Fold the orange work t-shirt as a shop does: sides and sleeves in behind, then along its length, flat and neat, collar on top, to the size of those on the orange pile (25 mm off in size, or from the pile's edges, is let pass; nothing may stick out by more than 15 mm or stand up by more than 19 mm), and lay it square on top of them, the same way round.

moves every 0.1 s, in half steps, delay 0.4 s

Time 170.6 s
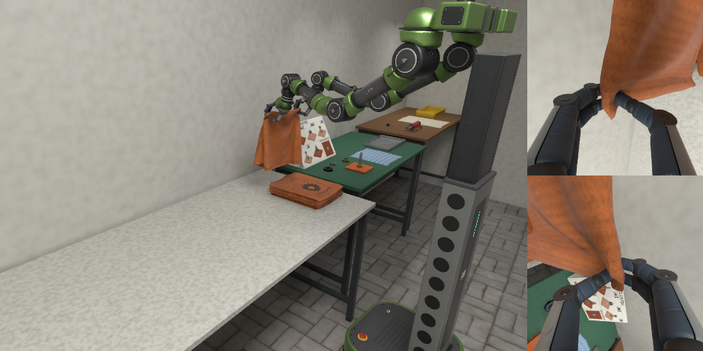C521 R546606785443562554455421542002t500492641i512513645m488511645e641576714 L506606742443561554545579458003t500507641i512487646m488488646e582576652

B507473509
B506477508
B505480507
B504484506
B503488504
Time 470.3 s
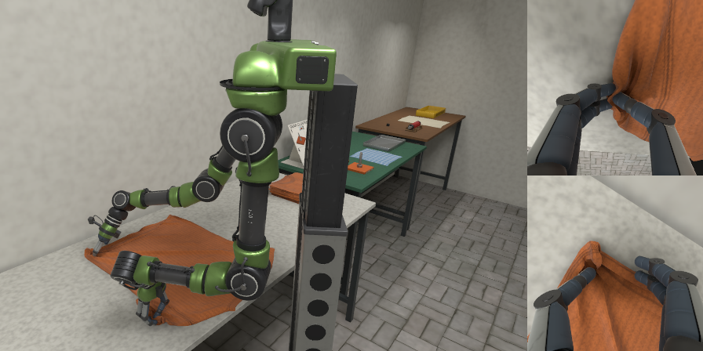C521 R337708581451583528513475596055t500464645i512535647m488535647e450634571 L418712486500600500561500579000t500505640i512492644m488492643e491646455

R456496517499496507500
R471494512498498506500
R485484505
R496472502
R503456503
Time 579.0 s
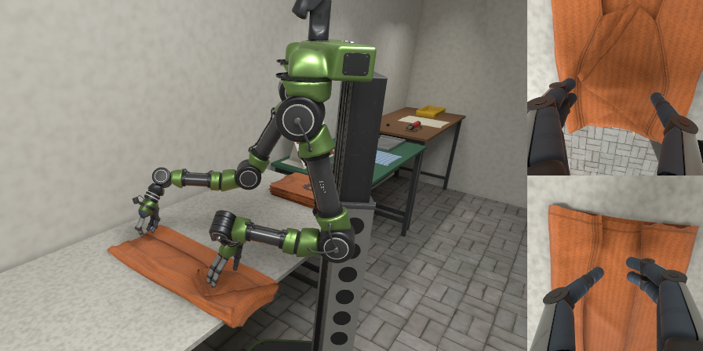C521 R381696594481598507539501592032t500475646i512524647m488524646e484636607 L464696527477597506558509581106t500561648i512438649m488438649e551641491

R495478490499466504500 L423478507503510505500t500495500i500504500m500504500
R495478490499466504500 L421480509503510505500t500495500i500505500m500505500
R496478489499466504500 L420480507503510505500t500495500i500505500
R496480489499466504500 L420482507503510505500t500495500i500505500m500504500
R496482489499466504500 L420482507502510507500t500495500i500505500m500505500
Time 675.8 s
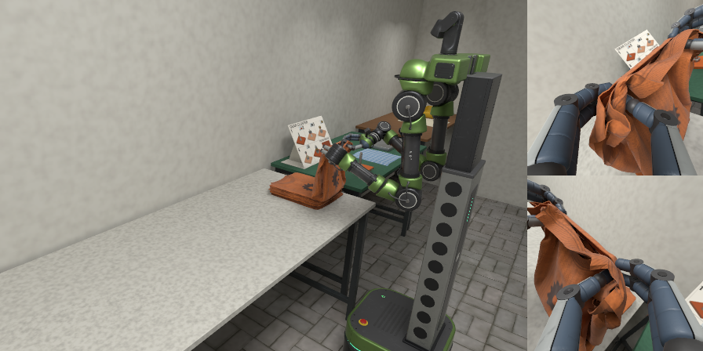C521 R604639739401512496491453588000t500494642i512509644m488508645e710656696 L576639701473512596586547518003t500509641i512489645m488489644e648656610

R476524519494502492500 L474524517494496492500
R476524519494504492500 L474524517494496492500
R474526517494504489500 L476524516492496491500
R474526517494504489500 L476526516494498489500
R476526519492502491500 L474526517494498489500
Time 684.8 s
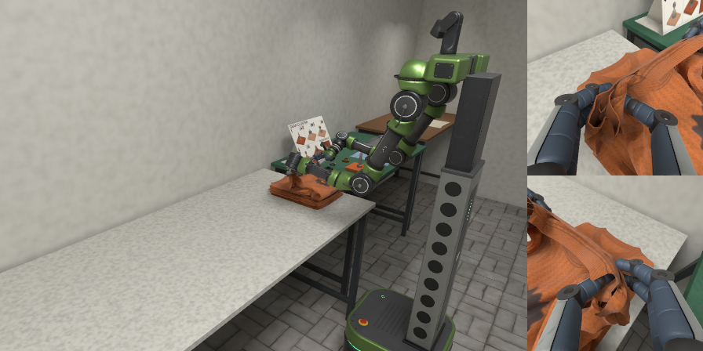C521 R568679766417556498491489599000t500495642i512509644m488508645e677649727 L539679727476556579597510522002t500509641i512490645m488489645e609651633

R484514513495502493500 L484514510494498495500
R484514513495502493500 L482514511494498492500
R484514513497502492500 L482514511494498492500
R484514513495504490500 L482514511494498492500
R483514514495504490500 L484514513492498493500
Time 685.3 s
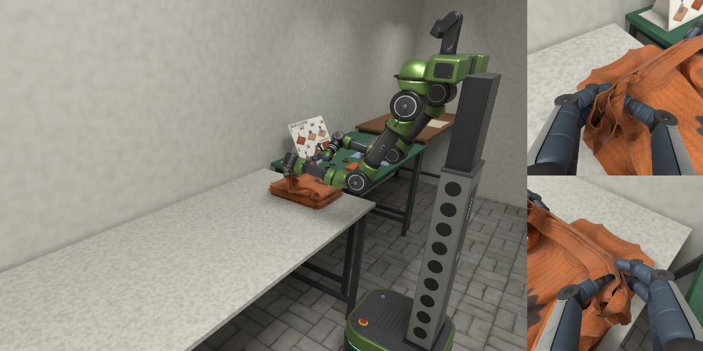C521 R565682768420561498491493599000t500495642i512509644m488508645e673647730 L536682729478560577597507523002t500509641i512490645m488489645e604649636

R483516514495504490500 L481514513491496492500
R481514513496504489500 L481514513491496492500
R481514513496504489500 L481514513491496492500
R481514513496504489500 L481514513491496492500
R483514514496504489500 L481514513491496492500
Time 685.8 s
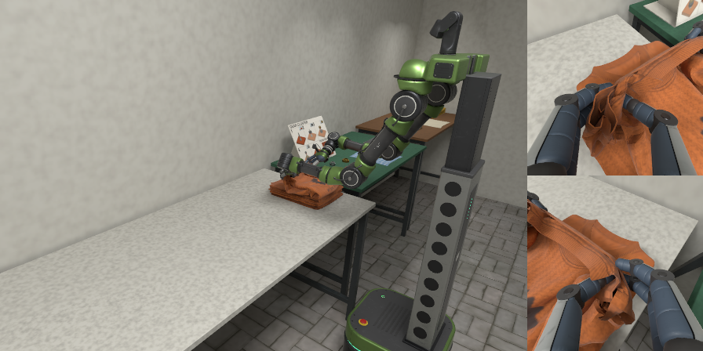C521 R561686771424565497493497600000t500495642i512509644m488508645e668643734 L532686732480565574597503524002t500509641i512490645m488489645e599645640

R484512513496502489500 L481512513491496492500
R484510513496502489500m500479489 L484510513492496493500
R484510513495504490500 L487510509492496493500
R487510512496504489500 L487508509491498495500
R489510509498504490500 L488508508491498495500
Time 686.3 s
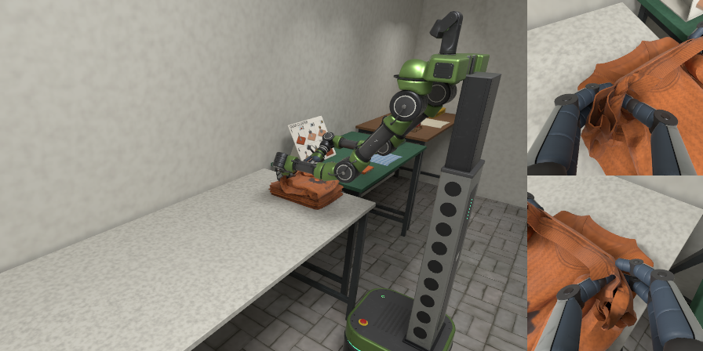C521 R556690774430571496496501600000t500495642i512509644m488508645e660637740 L527690735483571568596498526002t500509641i512490645m488489645e591639646

R489506509499504492500 L488506508491496495500
R491506508498504493500 L491506508494496495500
R491506508498504493500i500479489 L491504508494496495500
R492504506498502493500 L492504506494498495500
R493504505498502493500 L493504505493498496500
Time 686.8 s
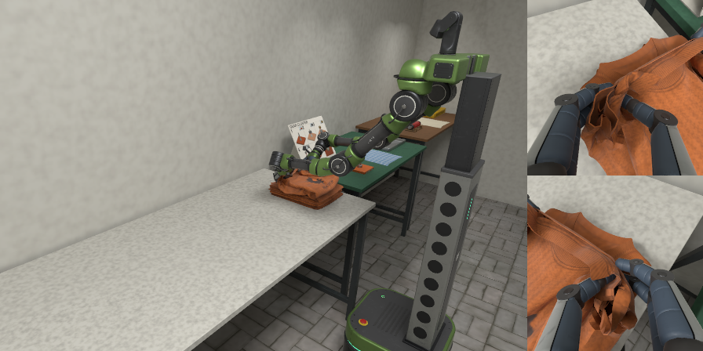C521 R553692777435576495497504600000t500495642i512509645m488508645e655631743 L524692738485575564596496528002t500509641i512490645m488489645e587635649

L495502503
hold
hold
L500498497
hold
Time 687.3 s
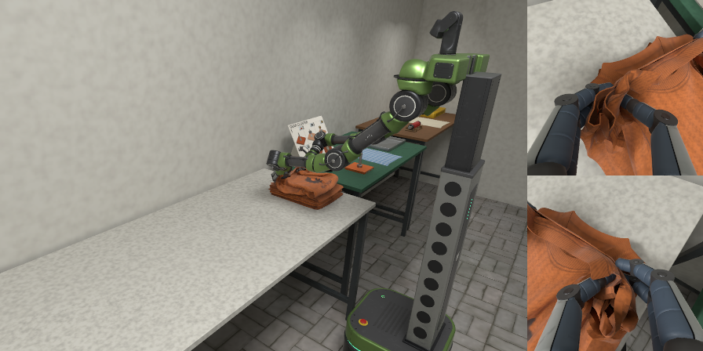C521 R551694778439579495500506600000t500495642i512509645m488508645e650625747 L522694739486579560595494530002t500509641i512490645m488489645e583630653

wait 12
R501498498
hold
Re496502502 Le497506500
Re497512500 Le497512500
Re501522498 L500498497e501522498
Re503528497 Le501526498
Re503534497 Le503532497
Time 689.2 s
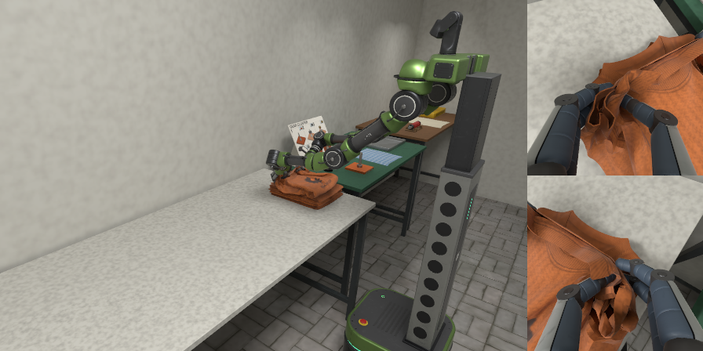C521 R550694778440580495500506600000t500495642i512509645m488508645e649624747 L522694740486580559595494531002t500508641i512490645m488489645e582629654

R502496501e503538497 Le501536498
Re503542497 Le501540498
Re503544497 Le501542498
Re503546497 L501496498e501546498
Re501548498 Le501548498
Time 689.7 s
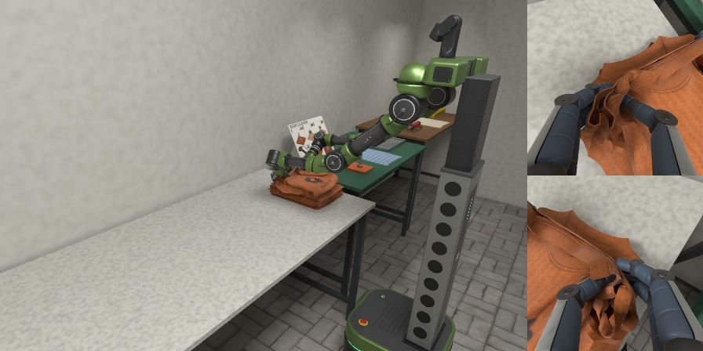C521 R550694778440580495500506600000t500495642i512509645m488508645e650630746 L522694740486580559595494531002t500508641i512490645m488489645e583634653

Re500550500 Le500550500
Re498552499 Le497550500
Re497552500 Le497550500
Re496550502 Le496550502
Re496548502 Le496548502
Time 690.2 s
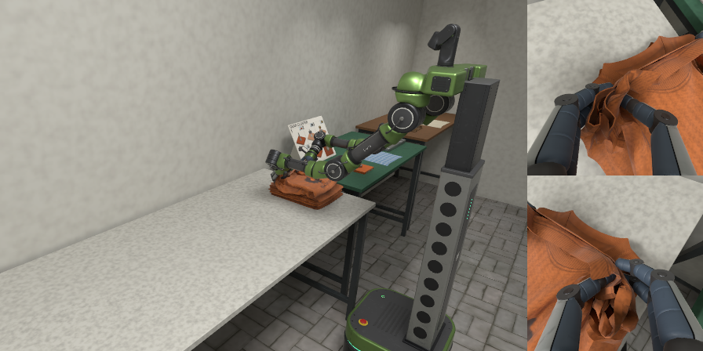C521 R551694778440580495500506600000t500495642i512509645m488508645e652643745 L522694740486580559595494531002t500508641i512490645m488489645e584646652

Re495546503 Le495546503
Re493544505 Le492544503
Re493544505 Le492544503
Re492542506 Le492544503
Re492542506 L500498497e490544505
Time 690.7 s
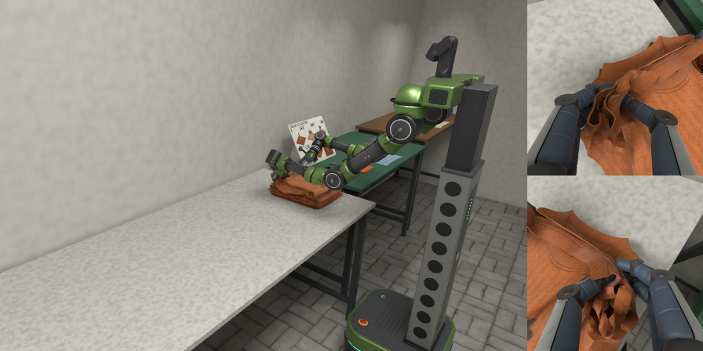C521 R551694779440580495500506600000t500495642i512509645m488508645e652652745 L522694740486580559595494531002t500508641i512490645m488489645e584655652

Re489542506 Le490542505
Re489540506 Le490542505
Re489538506 Le489540506
R500498500e488538508 Le489540506
Re488538508 Le488540508
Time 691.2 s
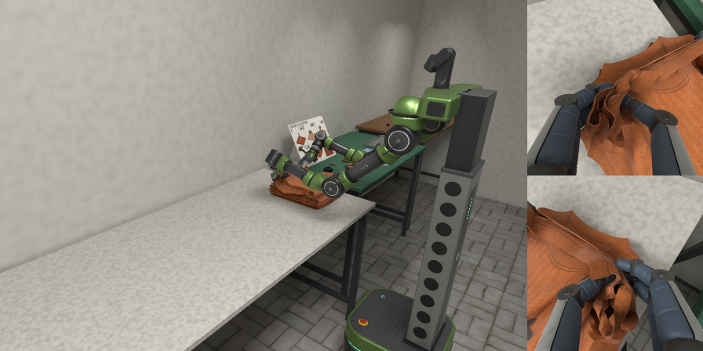C521 R551694778440580495500506600000t500495642i512509645m488508645e652662745 L522694740486580559595494531002t500508641i512490645m488489645e583665653

Re488538508 Le488540508
Re488536508 Le488538508
Re488530508 Le489532506
Re489522506 L500498497e490524505
Re492518506 Le492520503
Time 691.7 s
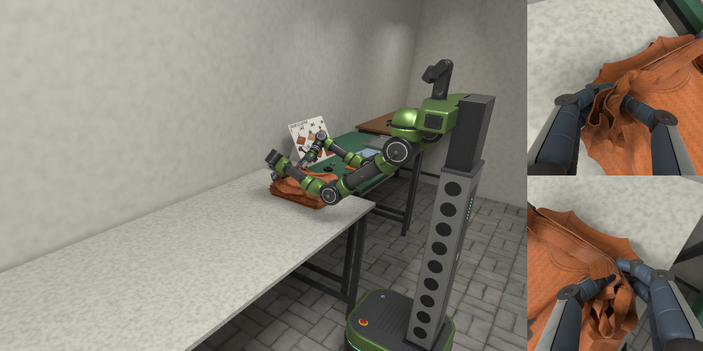C521 R550694778440580495500506600000t500495642i512509645m488508645e650671746 L522694740486580559595494531002t500508641i512490645m488489645e581674654

R501500498
Re493510505 Le495512503
L501500498
hold
hold
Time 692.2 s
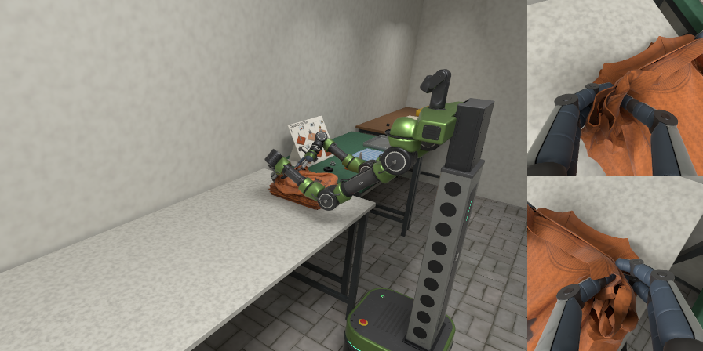C521 R550694778440580495500506600000t500495642i512509645m488508645e648678748 L522694740486580559595494531002t500508641i512490645m488489645e579681655

hold
hold
hold
hold
hold
hold
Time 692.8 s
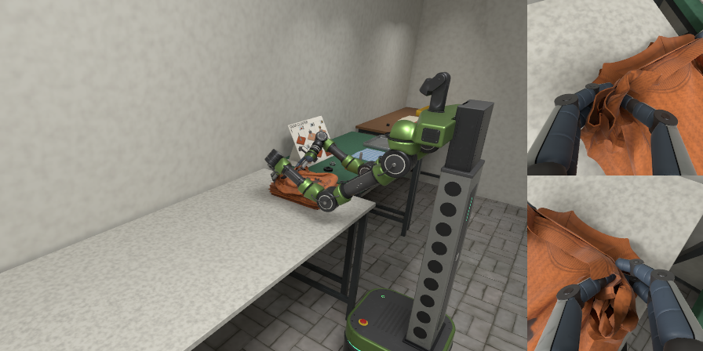C521 R550694778440580495500506600000t500495642i512509645m488508645e648680748 L522694740486580559595494531002t500508641i512490645m488489645e579683656

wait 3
R502500501497502497500 L500500497500498494500
R502500501492504493500 L500500497499496489500
R502500501488506492500 L498500499497494485500
R502502501484508491500 L498500499497492482500
R502502501482510490500 L498502499496490480500
R502502501479510490500 L500502497497490479500
R502502501478510489500 L501502498497490476500
R502502501478510489500 L501500498497490473500t500477487
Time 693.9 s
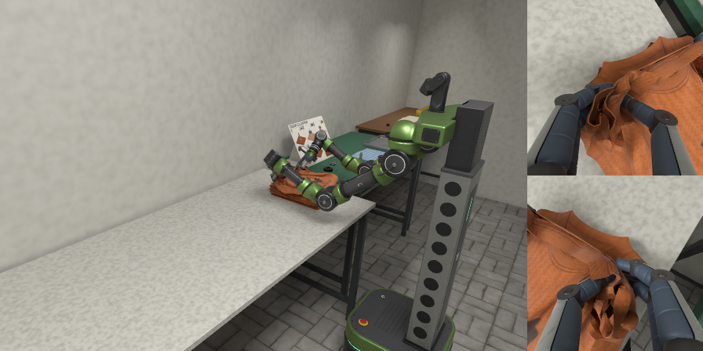C521 R550694778442581492503511599000t500495642i512509645m488508645e647679749 L522694740490581558594488533002t500508641i512490645m488489645e578682656

R502502501476510488500 L498502499495490472500
R500502500476512488500 L498502499495488472500
R500502500475512486500 L500502497496488470500
R502502501474512488500 L500502497496488470500
R502502501474512488500 L500502497496488470500
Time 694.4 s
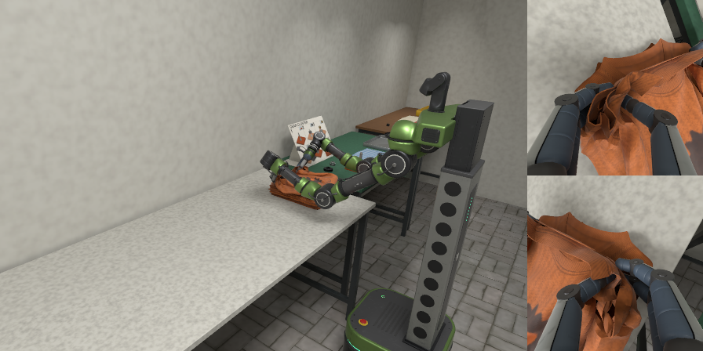C521 R550695779448584483511526596000t500495642i512509645m488508645e646676751 L522695740500583556588474540002t500508641i512490645m488489645e576679656

R502502501474512488500 L500502497495488469500
R503502500473512485500 L500502497494488471500
R502502501475512486500 L501502498495488472500
R502502501475512486500 L500502497495488472500
R502502501476512488500 L500502497497488473500
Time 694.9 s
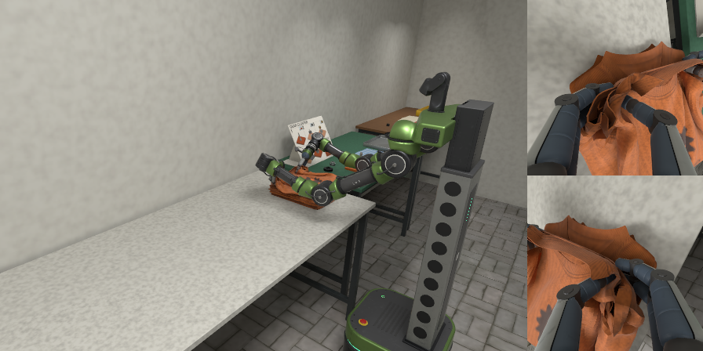C521 R550696779454584470523544587000t500495641i512509645m488508645e645671755 L521695740515583553575456549001t500508641i512490645m488489645e572675656

R503502500476510488500 L498502499497490473500
R503502500478510489500 L500502500497490476500
R503502500479510490500 L501502498497490476500
R503502500481510491500 L501502498497490479500
R503502500484508491500 L501502498497492482500
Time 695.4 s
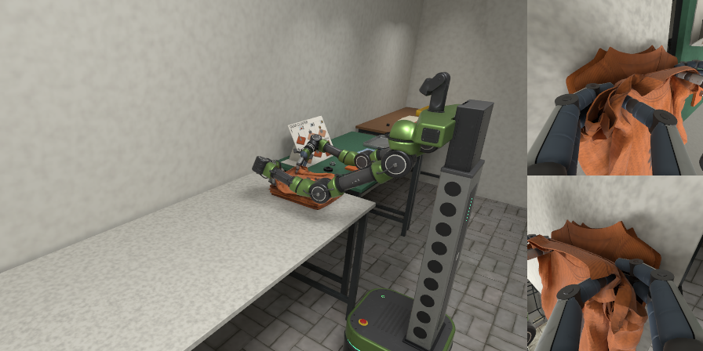C521 R550696779459582459534555576000t500495641i512509645m488508645e644667757 L521696739526581552562445555001t500508641i512490645m488489645e570672656

R503502500485506493500 L501502498497494485500
R503500500491504495500 L501500498499496489500
hold
hold
hold
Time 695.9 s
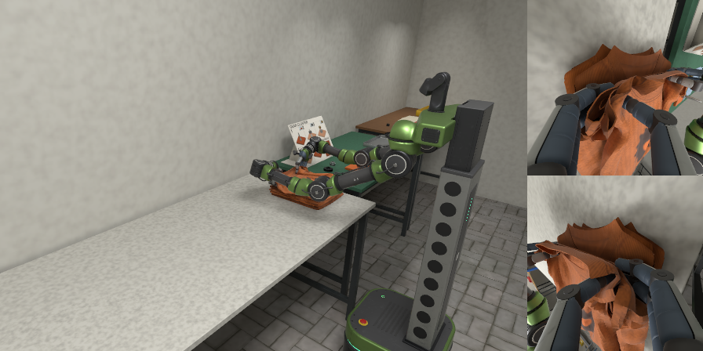C521 R550697779462578450543563565000t500495641i512508645m488507645e643663760 L521696740536577552548437561001t500508641i512491645m488489645e567669656

hold
R503500497
hold
hold
hold
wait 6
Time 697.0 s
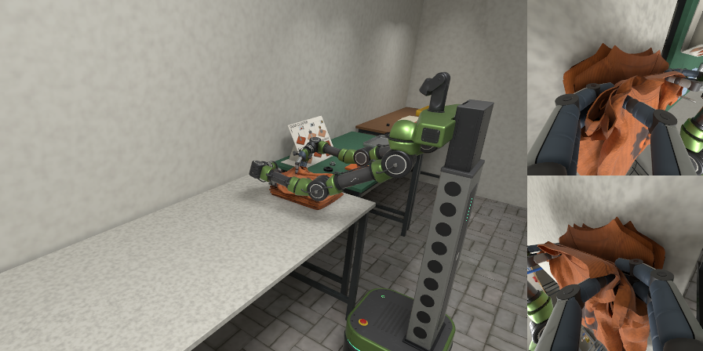C521 R550697779463577449545564563000t500495642i512508645m488507645e643662760 L521696740538576552546435561001t500508641i512491645m488489645e567669656

hold
R501496496500502500500t500521487i500482491m500481490 L504496501499498502500t500479489i500518491m500519491
R500492494t500509495i500492496m500492496 L506492502t500491496i500508496m500509496
R498490493t500494502i500503501m500504501 L507490504499496502500t500506503i500496501m500497501
R497488492500502500500t500488504i500508502m500509502 L506490505t500512504i500491502m500492502
R497488492500504500500t500485504i500510502m500510502 L505490504t500515504i500489502m500490501
R498488493 L505488504500498500500t500512503m500492501
R500490494501504498500m500506501 L503490503500496500500t500506501m500491501
R498492496t500497500i500505500m500504500 L503492503t500503500i500496500m500493500
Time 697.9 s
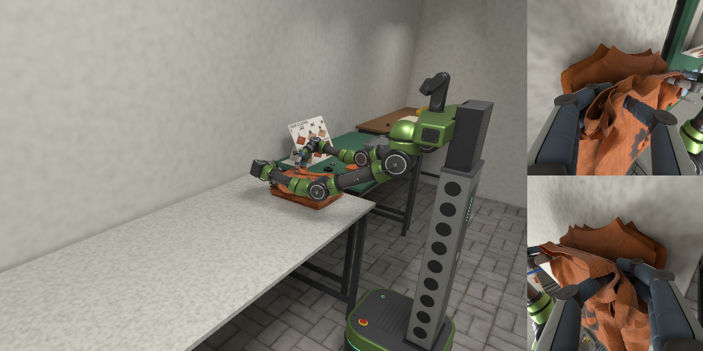C521 R550696779462577449545564563001t500492642i512510645m488510645e643663759 L522696740537577552545436562006t500511643i512488645m488487646e568670656

R500494497501504498500t500498500m500503500 L502494501499496502500m500495500
R498494499i500502500
R500496500500506500500t500499500 L500498500497494500500
R499496502501508498500 L499498502497492500500
R499498504503510497500 L496498502497490500500m500499500
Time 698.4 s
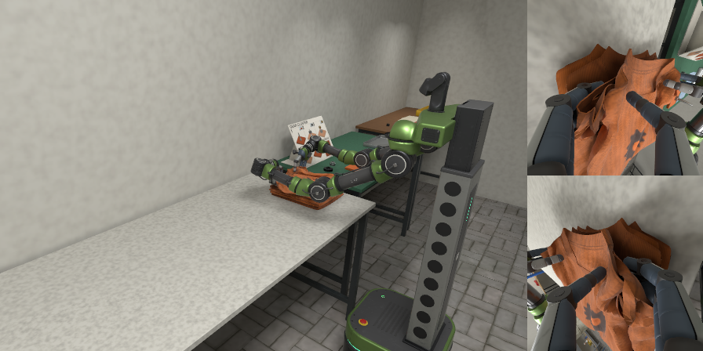C521 R549694778462578450547563562024t500479646i512520647m488520647e643665758 L522694741536577553544436563030t500525646i512478647m488476646e569671656

R498498506503510497500 L494498500496490502500
R496498507503510497500 L490498499496490502500m500500501
R496498510503510497500 L487498500496490502500
R497498513503510497500 L486498501497490500500m500501501
R497500513501510498500 L484498500497490500500m500501500
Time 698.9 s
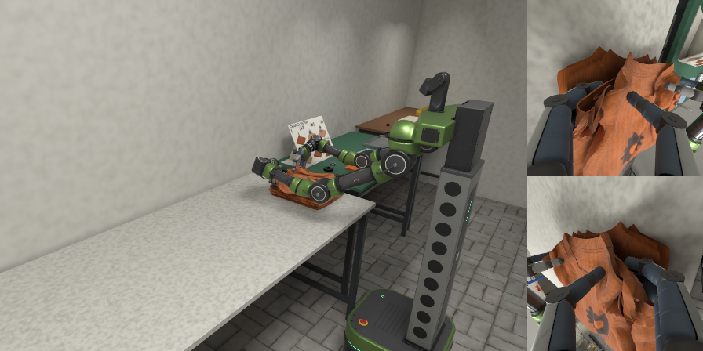C521 R548694779460579453551562560027t500478646i512522647m488521647e644667757 L521694742533578553541438567032t500525646i512477647m488475646e570672656

R495500515500510497500 L484500500496490502500
R495498515503510497500 L486500498496490502500
R497498516503512497500 L486498498496490502500
R498498514503510497500 L486498498497490500500
R500498513503510497500 L486498498497490500500
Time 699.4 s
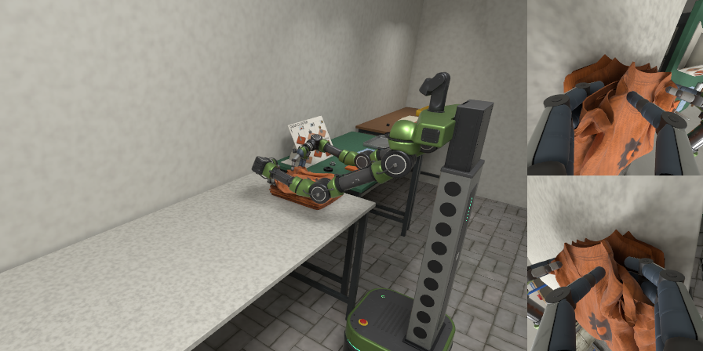C521 R547694782458580457557560556027t500477646i512521647m488521647e644667757 L517694742528580553536440572032t500525646i512477647m488476647e569672656

R500498513503510497500 L489498498497490500500
R500498513501510496500 L489498498496490502500
R500498513500510497500 L488498495496490502500
R501498514503510497500 L485498495496490502500
R501498514503510497500 L487498494497490500500
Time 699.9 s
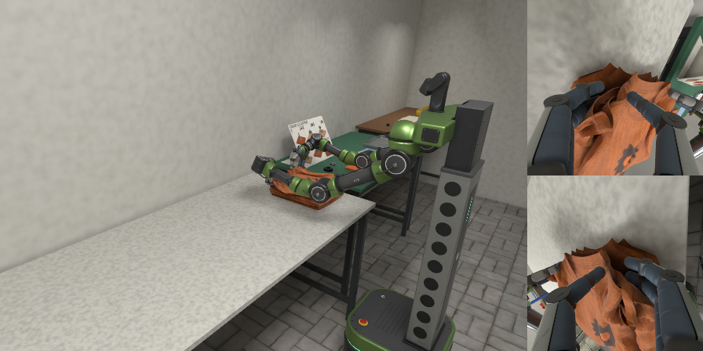C521 R546694785458582461562557553026t500477646i512521647m488521647e644667758 L514694742524582553531442575031t500525646i512477647m488476647e569672656

R503498515503510497500 L487498494497490500500
R503498515500508497500 L487498494497490500500
R504498514501508496500 L487498494497490500500
R504498514503508497500 L487498494497492500500
R503498515503510497500 L485498493496492502500
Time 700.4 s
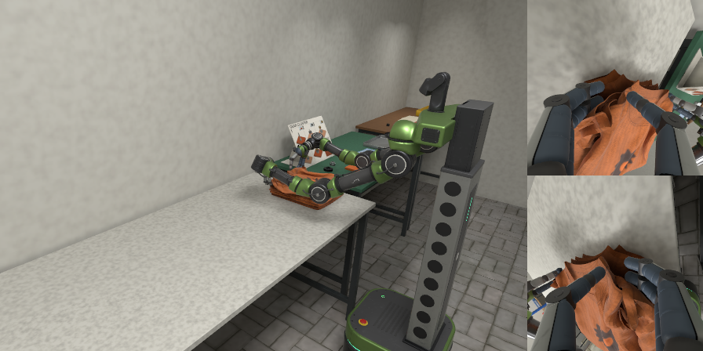C521 R545694789457583466568555549026t500477646i512521647m488521647e645667758 L511694741520583552525445579031t500525646i512477647m488476647e569672655

R503498515501510498500 L485498493496492502500
R504498511
hold
L500498497500498500500
hold
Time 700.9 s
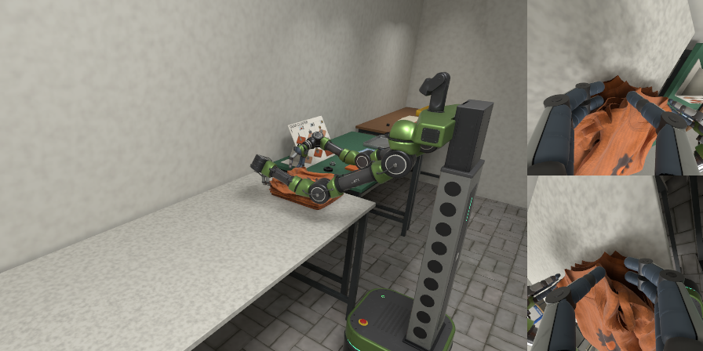C521 R545694792457585469572553545026t500477646i512521647m488521647e645667758 L507694740516585551520447582031t500525646i512477647m488476647e569672655

L503500497
hold
hold
hold
hold
R501494498 L501492498
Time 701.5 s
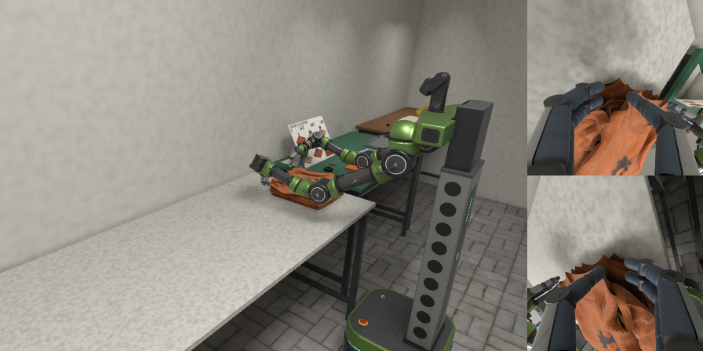C521 R546694793457585470573553544026t500477646i512521647m488521647e646667758 L506694740515585551519447583031t500525646i512477647m488476647e569672655

R501484498e496484502 L501482498e495484503
R501470498e496468502 L501468498e495468503
R503454497e496452502 L503456500e497454503
R503442497e496442502 L504442498e497442503
R504432498e496436502 L504432498e496438505
R504436498e496436502 L503434497e495436503
R503436500e496436502 L501436498e495436503
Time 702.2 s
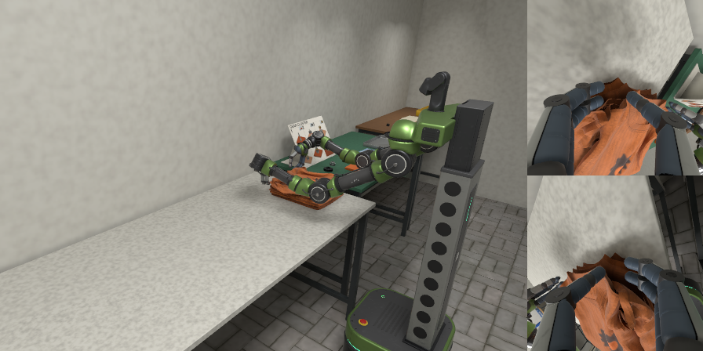C521 R545692793457585470573553544026t500477646i512521647m488521647e645666759 L506692740515585551519447583031t500525646i512477647m488476647e569671655

R503442497e496438502 L501442498e496438502
R503442497e496438502 L503444500e497438503
R503444497e496438502 L503444500e497438503
R503444497e496438502 L503444500e497438503
R501444498e496438502 L503444497e497440503
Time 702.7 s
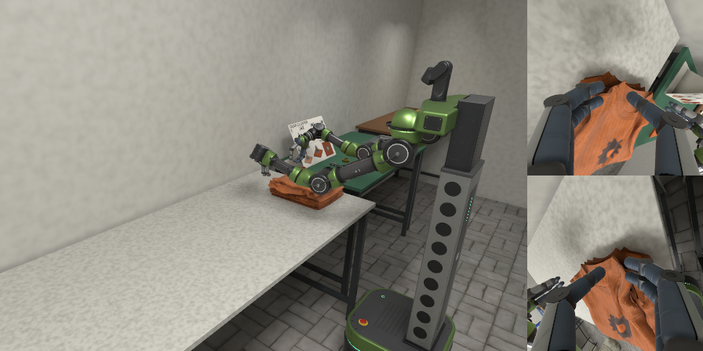C521 R546679793457585470573553544026t500477646i512521647m488521647e645655759 L506679740515585551519447583031t500525646i512477647m488476647e568659655

R501444498e496438502 L503444497e496440502
R503446500e496438502 L503446497e496440502
R504442498e496438502 L501442498e497438503
R504444498e496438502 L503444500e497438503
R503442497e496438502 L503442500e497438503
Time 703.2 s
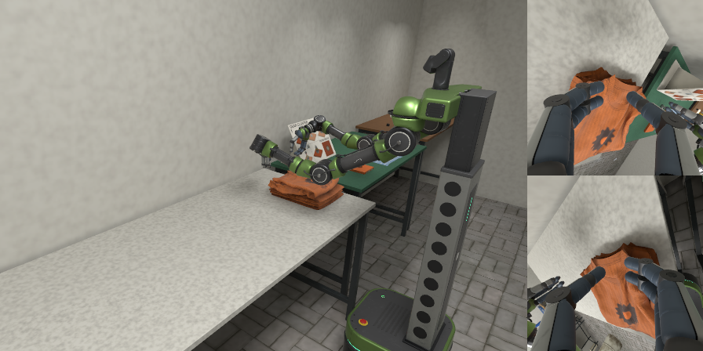C521 R545668793457585470573553544026t500477646i512521647m488521647e645643759 L506668740515585551519447583031t500525646i512477647m488476647e568648655

R503446497e496438502 L504446498e497440503
R503452497e496438502 L503452497e497440503
R501462498e496446502 L503462497e499448502
Re496462502 L501476498e497464503
hold
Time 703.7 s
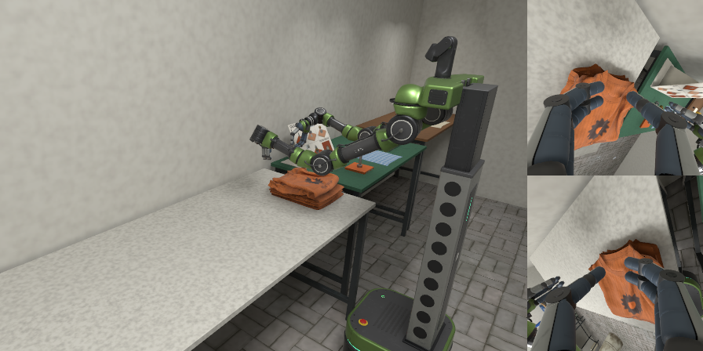C521 R546656793457585470573553544026t500477646i512521647m488521647e645631759 L506656740515585551519447583031t500525646i512477647m488476647e568636655

hold
hold
R504494498
hold
hold
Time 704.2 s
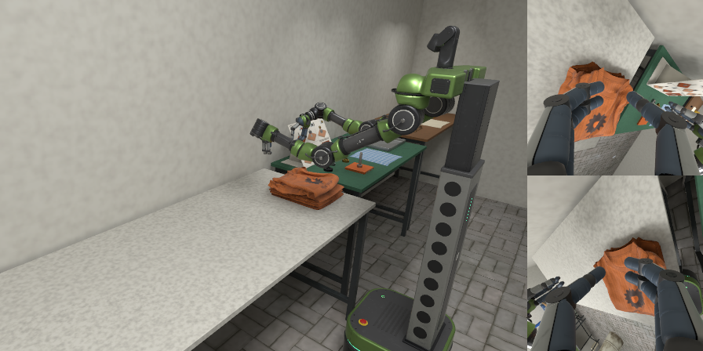C521 R545650793457585470573553544026t500477646i512521647m488521647e645623758 L506649740515585551519447583031t500525646i512477647m488476647e569628654

R505500497501500498500t500496500i500504500m500505500 L505500497t500502500i500498500m500498500
R505502494503498497500m500504500 L508502497497502500500t500503500i500496500m500496500
R508504491t500494500i500506500m500506500 L511504494t500504500i500495500m500496500
R508504491503496497500t500497500i500503500m500503500 L511504494496504502500
R509504492t500494500i500506500m500506500 L511504494496504502500t500504500i500495500m500496500
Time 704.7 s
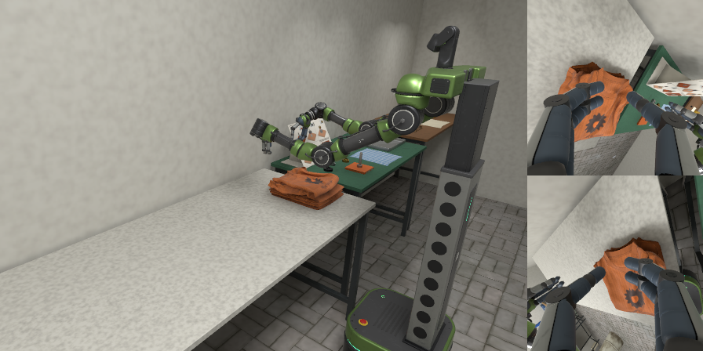C521 R546649793457585470573553544026t500477646i512521647m488521647e646623758 L506649740515585551519447583031t500525646i512477647m488476647e569628655

R509502492503496497500t500497500i500503500m500503500 L510504495i500497500
R509504492t500494500i500506500m500506500 L511504494497504500500t500505500i500495500m500494500
R509504492503498497500t500497500i500503500m500503500 L511504494497504500500t500503500i500497500m500497500
R509504492501498496500t500494500i500506500m500506500 L511504494496504502500t500506500i500495500m500494500
R509504492501496496500t500497500i500504500m500503500 L511504496t500503500i500497500m500497500
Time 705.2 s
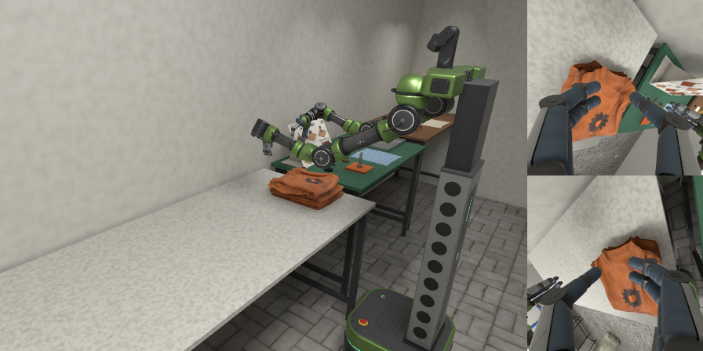C521 R546650792459586470573551546039t500471646i512527647m488528647e646624758 L508650739516586548521449584041t500530646i512471647m488472647e569629654

R509504492t500494500i500506500m500506500 L511504496496502502500t500506500i500494500m500494500
R509504492503496497500t500497500i500504500m500504500 L511504494496502502500t500503500i500496500m500497500
R509504492t500494500i500506500m500507500 L511504494496504502500t500506500i500494500m500494500
R511504491503498497500t500497500i500504500m500504500 L511504494t500503500i500496500m500496500
R511504491503498497500t500494500i500506500m500506500 L511504494497504500500t500506500i500494500m500494500
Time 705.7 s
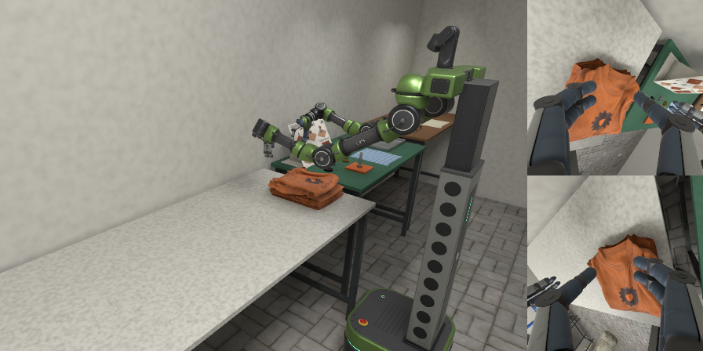C521 R548652791462588471573548548053t500464646i512534647m488534647e646625757 L509652738516587546523451584054t500536646i512466647m488465647e570630655

R509504492503496497500t500496500i500504500m500504500 L511506494t500504500i500496500
R509504492t500494500i500506500m500506500 L511504494496504502500t500506500i500494500m500494500
R509504492503496497500 L510504495i500496500
R508504491t500494500i500506500m500506500 L510504495496504502500t500506500i500494500m500494500
R508504491503496497500 L510504495
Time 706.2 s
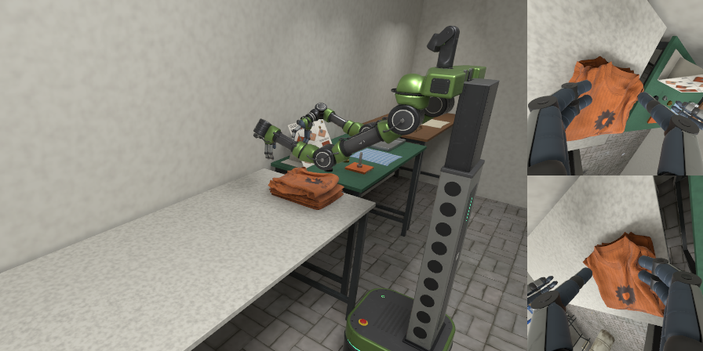C521 R550653789464589471573546550066t500458646i512541647m488541647e646626756 L511653737516589543525454585066t500542646i512459647m488459647e571631655

R508504491t500495500i500506500m500505500 L511504494496502502500t500505500i500494500m500495500
R509506492503496497500t500495500m500505500 L511504494496502502500t500504500m500495500
R509506492t500495500i500505500m500505500 L511504494496504502500t500505500i500495500m500495500
R509506492503498497500t500495500i500505500m500505500 L511506494497504500500t500505500i500495500m500495500
R509504492503498497500t500495499i500505499m500505499 L511506494497504500500t500505500i500495500m500495500
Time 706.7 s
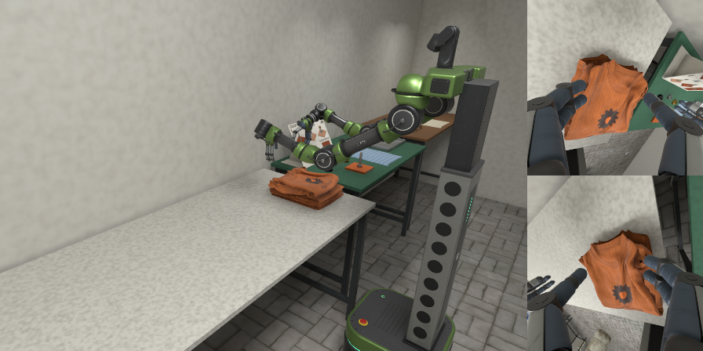C521 R551655788467590472573544553083t500449646i512549647m488549647e646627755 L513655736517590541528456585083t500551646i512451647m488451647e572632655

R509504492503496497500t500495499i500505499m500505499 L511506494497502500500t500505500i500495500m500495500
R509504492t500496500i500505500m500505500 L510504495496502502500t500505499i500495499m500495499
R509504492503496497500t500497500i500504500m500504500 L510504495496502502500t500505499i500495499m500495499
R509504492t500496500i500504500m500504500 L510504495496504502500t500504500i500496500m500495500
R508504491501498496500t500496500i500503500m500503500 L511504494497504500500t500504500i500496500m500496500
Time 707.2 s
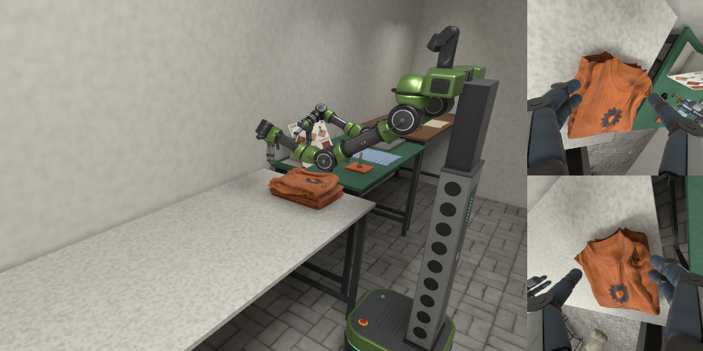C521 R552656787469591473573541555096t500443646i512556647m488556647e647629755 L515656735517591538530458586096t500557646i512444647m488444647e572632655

R508504491501498496500t500495500i500505500m500505500 L511504494497504500500t500504500i500496500m500496500
R508504491503496497500 L511504494497504500500t500504500i500496500m500497500
R509504492503496497500t500495500i500505500m500505500 L511504494t500504500i500495500m500496500
R509504492 L512504495496502502500t500503500m500496500
R509504492503498497500t500495500i500505500m500505500 L512504495496502502500t500504500i500496500m500495500
